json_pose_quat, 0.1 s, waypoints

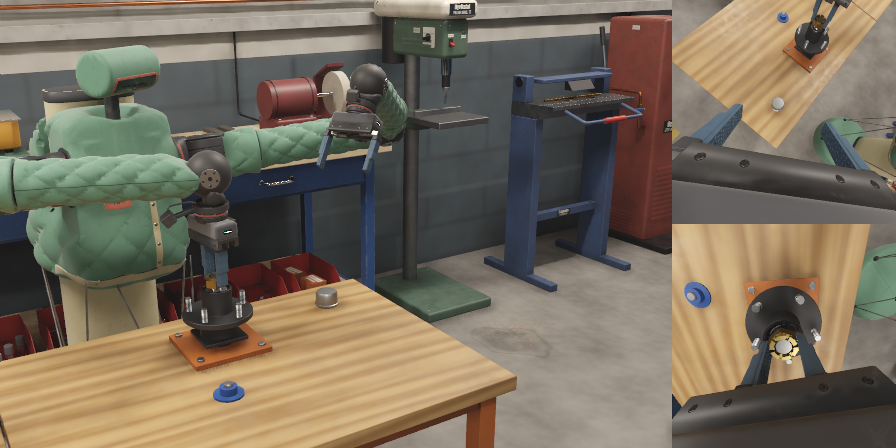R 752 -61 969, 0 0 -100, -100 -8 0, 36. L 667 314 1124, 24 -53 -81, -92 -40 -1, 110. Base. Camera 2041 -669 1515, -78 55 -30, 58 82 -2
{"right": {"position": [0.752, -0.061, 0.969], "rotation": [0.000, -0.735, 0.678, 0.001], "gripper": 0.036}, "left": {"position": [0.667, 0.314, 1.124], "rotation": [0.163, 0.795, -0.523, 0.261], "gripper": 0.110}, "base": [0.000, 0.000, 0.000]}

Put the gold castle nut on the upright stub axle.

{"right": {"position": [0.753, -0.062, 0.968], "rotation": [-0.001, -0.736, 0.677, 0.000], "gripper": 0.046}, "left": {"position": [0.667, 0.314, 1.125], "rotation": [0.163, 0.795, -0.524, 0.258]}, "base": [0.000, 0.000, -0.001]}
